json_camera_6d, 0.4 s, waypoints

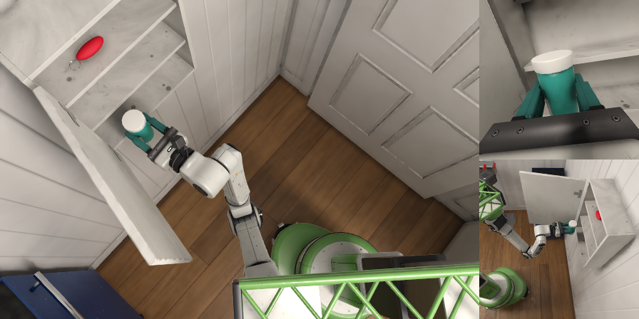R -253 -81 969, -80 -58 15, 60 -78 20, 51. Camera 2309, 0 -25 -97
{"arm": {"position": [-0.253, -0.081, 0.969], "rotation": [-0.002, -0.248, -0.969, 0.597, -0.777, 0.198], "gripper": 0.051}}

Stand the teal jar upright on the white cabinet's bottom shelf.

{"arm": {"position": [-0.291, -0.099, 1.030], "rotation": [-0.002, -0.249, -0.969, 0.597, -0.778, 0.198], "gripper": 0.044}}
